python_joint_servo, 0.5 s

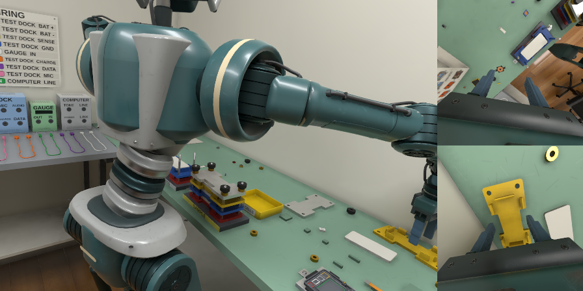R joints 82 57 -111 48 -74 67 101, 504 -553 867, 1 0 -100, -92 40 -1, 67. L joints 133 64 -120 111 110 -93 148, 400 310 1129, 1 0 -100, -96 -26 -1, 65. Torso joints 443. Base. Camera -390 -486 1269, 77 57 -29, 61 -78 11
right.servo_j([1.433, 0.992, -1.929, 0.829, -1.289, 1.162, 1.770])
right.gripper.move(0.067)
left.servo_j([2.324, 1.115, -2.089, 1.941, 1.916, -1.619, 2.588])
left.gripper.move(0.065)
torso.move(0.443)
base.move(0.000, 0.000, 0.000)

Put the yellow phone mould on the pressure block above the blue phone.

right.servo_j([1.345, 0.943, -1.912, 0.743, -1.252, 1.112, 1.726])
